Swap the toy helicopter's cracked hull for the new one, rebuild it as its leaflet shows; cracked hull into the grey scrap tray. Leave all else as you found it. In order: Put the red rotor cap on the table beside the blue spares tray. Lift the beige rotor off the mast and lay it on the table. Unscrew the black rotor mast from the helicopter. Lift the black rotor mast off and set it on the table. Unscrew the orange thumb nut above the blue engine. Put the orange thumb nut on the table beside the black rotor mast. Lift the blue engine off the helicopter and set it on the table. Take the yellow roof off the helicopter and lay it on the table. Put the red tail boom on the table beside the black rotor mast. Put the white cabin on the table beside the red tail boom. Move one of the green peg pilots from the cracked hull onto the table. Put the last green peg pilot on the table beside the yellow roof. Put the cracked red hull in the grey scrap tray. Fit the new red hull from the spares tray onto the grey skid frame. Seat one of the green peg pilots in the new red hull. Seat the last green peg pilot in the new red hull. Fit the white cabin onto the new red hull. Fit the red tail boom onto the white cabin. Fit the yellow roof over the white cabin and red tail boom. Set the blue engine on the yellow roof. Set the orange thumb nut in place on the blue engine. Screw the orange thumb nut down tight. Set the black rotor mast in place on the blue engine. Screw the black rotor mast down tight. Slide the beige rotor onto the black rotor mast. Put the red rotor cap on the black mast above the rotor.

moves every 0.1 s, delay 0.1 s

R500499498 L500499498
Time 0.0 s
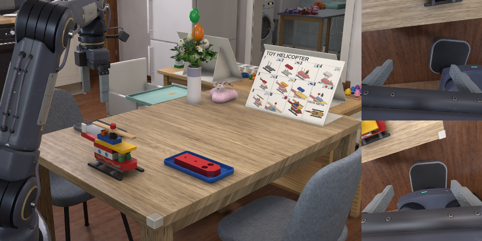C519 R445589556500600500554500416110e437532478 L388590616500600500554500416110e335532558

B504503499
B514510497
R500500501 L500500501 B526518493
B537525491
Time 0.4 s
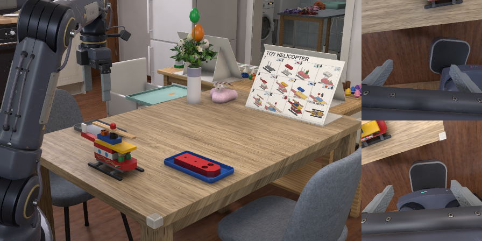C519 R448589561500600500554500416110e440532484 L391589621500600500553500415110e338532565

B544530489
B545531489
B540527490
B533523492
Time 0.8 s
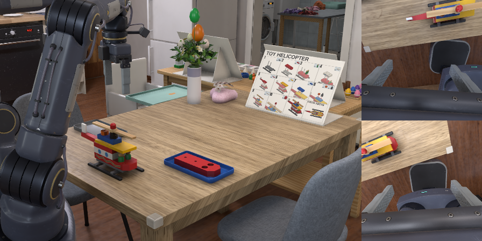C519 R458589578500600500551500414110e446532498 L403590641500600500551500414110e347532582

B521515494
B510506497
hold
hold
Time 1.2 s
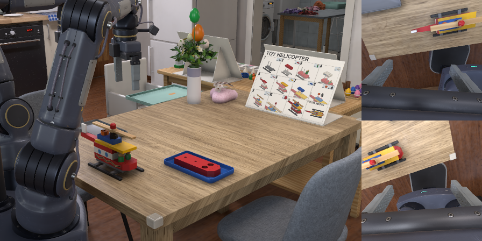C519 R463589585500600500550500413110e451532507 L409590649500600500550500413110e353532593

hold
hold
hold
hold
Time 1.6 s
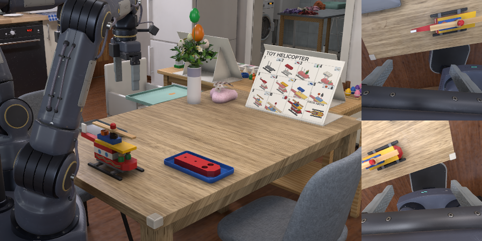C519 R463589585500600500550500413110e451532508 L409590649500600500550500413110e353532593

R500499497 L501500497500501500460
R506500489 L508506494500507500460
R513500480 L517513490500515500460
R520499468 L527520485501523500500
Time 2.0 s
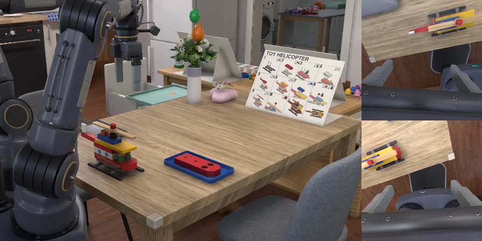C519 R466589581500600500550500413110e452532504 L413593647500600499540500408098e354532595

R523499461 L533524481501528500460
R526499458 L535527480500530500460
R527499456 L535528480500532499466
R526499457 L531525482500535499500
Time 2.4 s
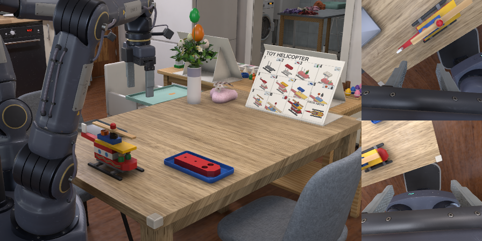C519 R477589564500600500550500413110e452530490 L428605639500600500496500400041e360532601

R525499457 L527522484500537500500
R526499457 L523520487500534500500
R526500458 L518520489500526499500
R526500457 L518527489500521499500
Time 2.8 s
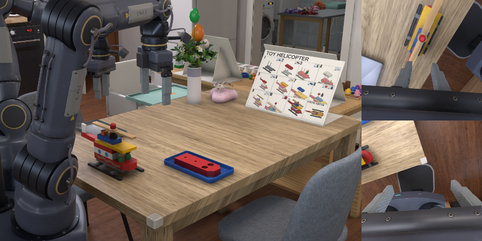C519 R488589546500600500550500413110e449531478 L438614633500600500449500414036e368532606

R525499460 L519533489500518500500
R521499467 L514533492500515500500
R515500475 L507526496500511499500
R506499487 L501513498500506499500
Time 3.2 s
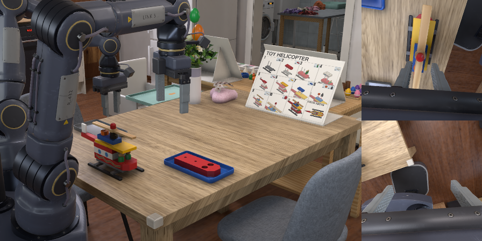C519 R498589532500600500550500413110e447531472 L444627630500600500431500427036e377534611

R501499495 L499504499
hold
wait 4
L499499500
R499499499
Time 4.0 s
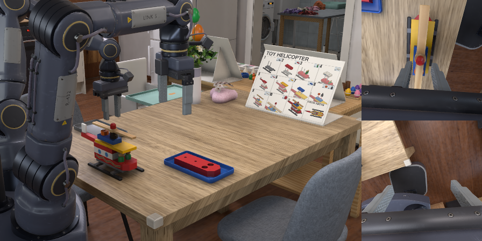C519 R498589530500600500550500413110e447531471 L444629630500600500430500429036e377534611

hold
L499499499
L499500499
L500508500
L500516502
L500519502
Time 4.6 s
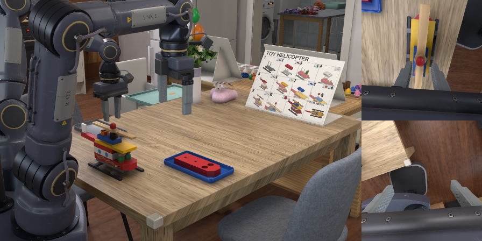C519 R498589530500600500550500413110e447531471 L444632630500600500430500429036e379535612

L500516500500500500473
L499510499
L499504500
hold
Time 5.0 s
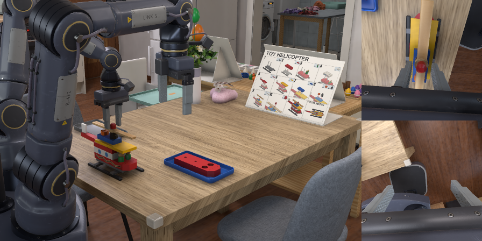C519 R498589530500600500550500413110e447531471 L445637630500600500430500429032e381535614

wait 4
L499498499
L499497499
L499496499
L499495499
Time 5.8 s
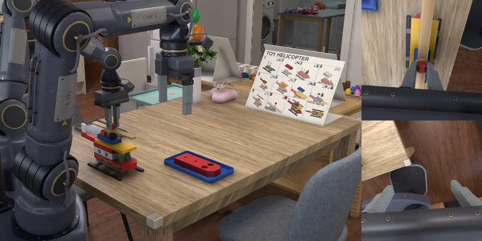C519 R498589530500600500550500413110e447531471 L444637630500600500430500429019e381535614

L500496499
hold
hold
hold
L499494500
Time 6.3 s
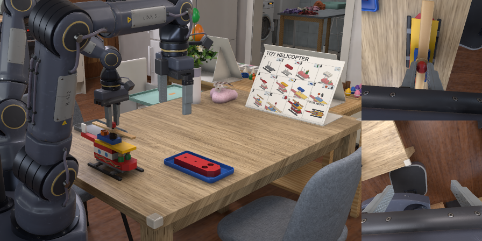C519 R498589530500600500550500413110e447531471 L445636630500600500430500429019e381535614

L500489500
L505486502
L512489505
L522502509
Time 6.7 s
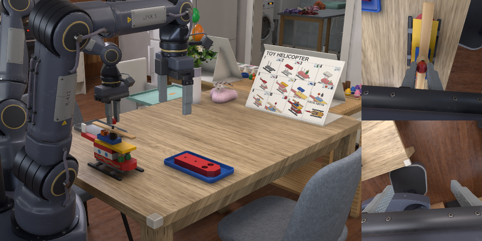C519 R498589530500600500550500413110e447531471 L446632631500600500430500429019e381535613

L529517513
L533526515
L533529516
R498499499 L533530516
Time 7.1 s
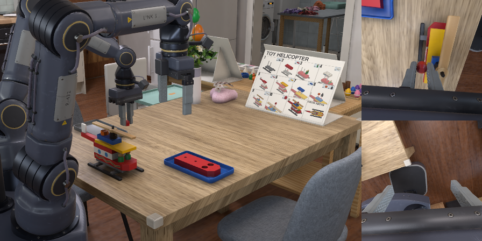C519 R498589530500600500550500413110e447531471 L457638636499600499430499429019e392540619

L533531516
L533533515
L531534514
L526536512
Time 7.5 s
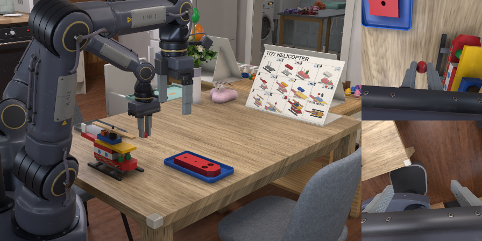C519 R498589530500600500550500413110e446531471 L474654644499600499430499429019e413554628

L521538510
L513534506
L505525503
L501513501
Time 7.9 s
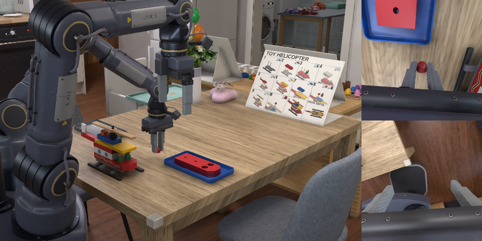C519 R498589530500600500550500413110e446531471 L482669648499600500430499429019e422564631

L500504500
hold
hold
L499504499
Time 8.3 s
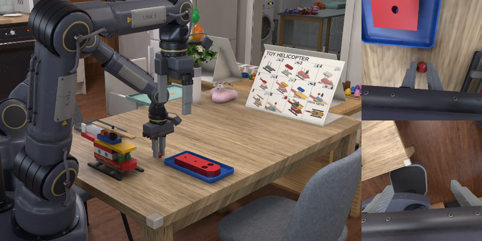C519 R498589530500600500550500413110e446531471 L482671648500600500430500429019e422565631

L499509499500500500517
L499507500
L500502500
hold
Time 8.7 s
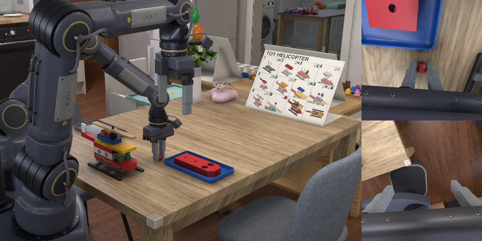C519 R498589530500600500550500413110e446531471 L482674648500600500430500429019e423566632

L499500499
hold
hold
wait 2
L500490500
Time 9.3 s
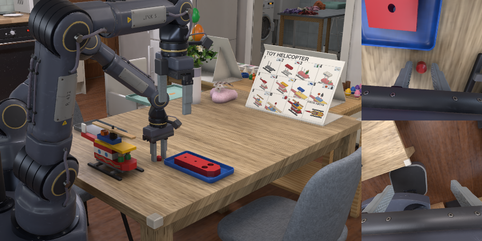C519 R498589530500600500550500413110e446531471 L482675648500600500430500429036e423566632

L499479499
L493465497
L486456494500500500508
L478453490
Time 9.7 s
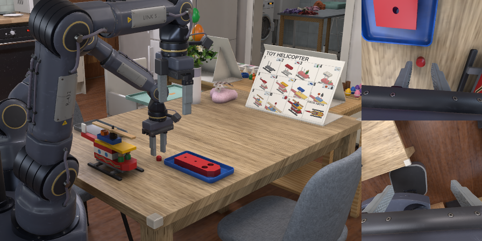C519 R498589530500600500550500413110e446531471 L481666647500600500430500429036e420561630

L470455486
L465460483
L462462482
L461464481
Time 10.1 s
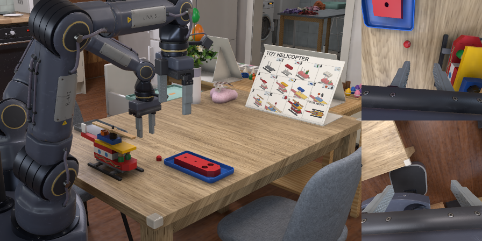C519 R498589530500600500550500413110e446531471 L469647642500600500430500429044e405547624

L460465481
L461469482
L463474483
L472490487
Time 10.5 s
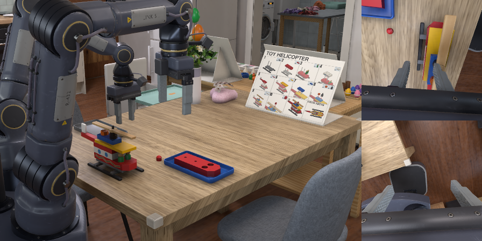C519 R498589530500600500550500413110e447531471 L453632634500600500430501429044e386537616

L484505492
L493507497
L497502499
hold
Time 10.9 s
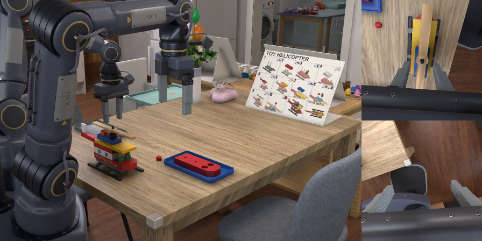C519 R498589530500600500550500413110e447531471 L445631631500600500430500429044e379534612

hold
L499508499
L499517499
L499519499
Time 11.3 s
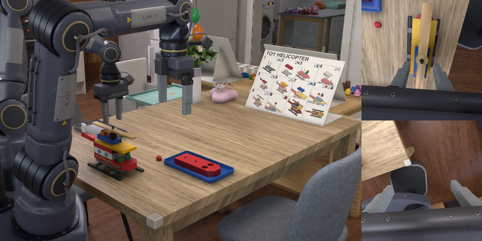C519 R498589530500600500550500413110e447531471 L444633630500600500430500429044e379535613

L499516499500500499473
L498510500
L498504500
hold
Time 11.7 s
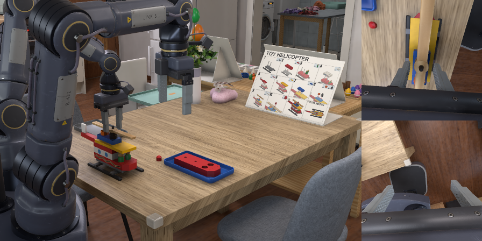C519 R498589530500600500550500413110e447531471 L444640630501600500430500429044e382536615

L500500499
hold
hold
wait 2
L499495499
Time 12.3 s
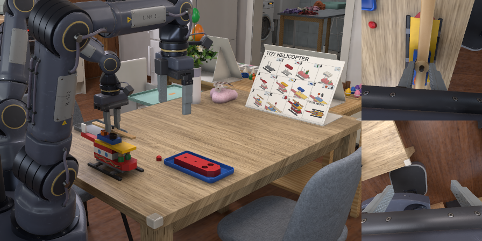C519 R498589530500600500550500413110e447531471 L444640630501600500430500429026e382536615

L499490499
L499484499
L499480498
L500478493
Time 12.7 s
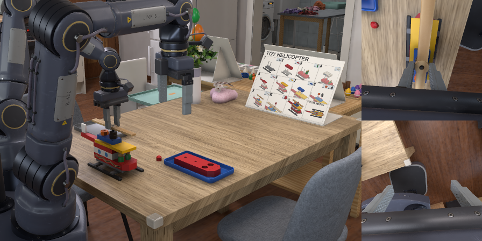C519 R498589530500600500550500413110e447531471 L444635630501600500430500429026e379535613

L502479487
L505495477
L507513468
L507525463
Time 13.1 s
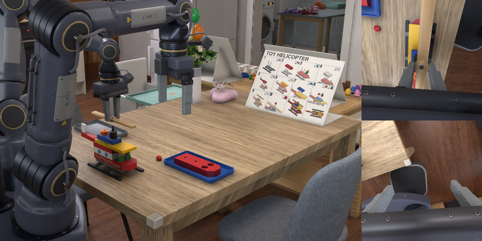C519 R498589530500600500550500413110e447531471 L445630625501600500430500429026e377534611

L507531462500500500500
L507534462
L507534464
L507535465
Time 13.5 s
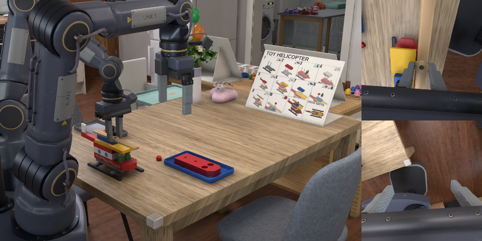C519 R498589530500600500550500413110e447531471 L449645607500600500430500429026e392536613

L506536467
L505540471
L504541475
L502534485
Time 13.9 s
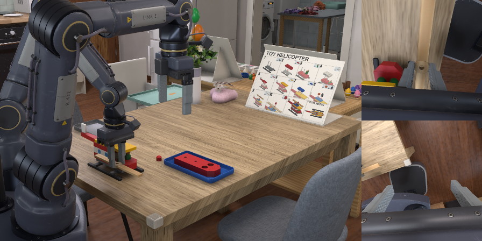C519 R498589530500600500550500413110e447531471 L452660595500600500430500429026e406540612

L500527493
L500514498
hold
hold
